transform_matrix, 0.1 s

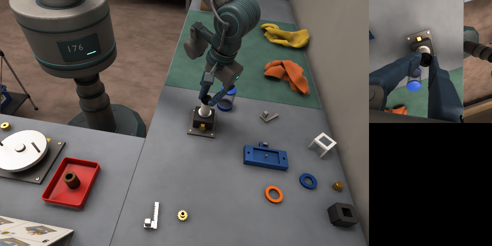R 643 251 924, -16 -6 -98, -93 -31 17, 22. Camera 1029 -79 1390, -53 36 -77, 50 86 6
matrix: 0.317 -0.934 -0.163 0.643 -0.948 -0.311 -0.061 0.251 0.006 0.174 -0.985 0.924; gripper: 0.022

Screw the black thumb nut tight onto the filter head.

matrix: -0.217 -0.962 -0.166 0.643 -0.976 0.214 0.038 0.256 -0.001 0.170 -0.985 0.923; gripper: 0.017
